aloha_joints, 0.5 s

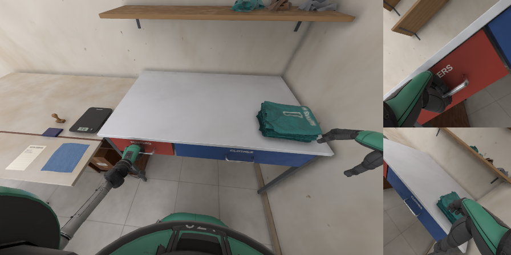R joints 94 125 -99 131 103 -38 -22, 335 -401 1004, 15 10 -98, 93 33 18, 88, tips 15 -5 125, 21 99 125, 4 98 125, -13 99 122, -28 99 105. L joints -18 28 -4 93 139 5 -110, 442 326 711, 50 -1 -87, -87 -1 -50, 0, tips 14 -40 123, 19 -49 123, 4 -49 121, -12 -56 120, -28 -56 109. Torso joints 301. Base. Head 6 46. Camera 108 9 1353, 64 7 -76, 10 -99 -1
[-0.319, 0.480, -0.065, 1.624, 2.423, 0.088, -1.926, 0.00, 0.014, -0.040, 0.123, 0.019, -0.049, 0.123, 0.004, -0.049, 0.121, -0.012, -0.056, 0.120, -0.028, -0.056, 0.109, 1.639, 2.177, -1.729, 2.285, 1.797, -0.671, -0.389, 0.92, 0.015, -0.005, 0.125, 0.021, 0.099, 0.125, 0.004, 0.098, 0.125, -0.013, 0.099, 0.122, -0.028, 0.099, 0.105, 0.301, 0.000, 0.000, 0.000, 0.101, 0.799]

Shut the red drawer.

[-0.329, 0.485, -0.060, 1.643, 2.422, 0.093, -1.919, 0.12, 0.015, -0.033, 0.125, 0.021, -0.060, 0.126, 0.004, -0.060, 0.125, -0.013, -0.060, 0.121, -0.028, -0.063, 0.109, 1.639, 2.176, -1.731, 2.283, 1.798, -0.670, -0.389, 0.92, 0.015, -0.005, 0.125, 0.021, 0.099, 0.125, 0.004, 0.099, 0.125, -0.013, 0.099, 0.122, -0.027, 0.099, 0.105, 0.302, 0.000, 0.000, 0.000, 0.101, 0.799]
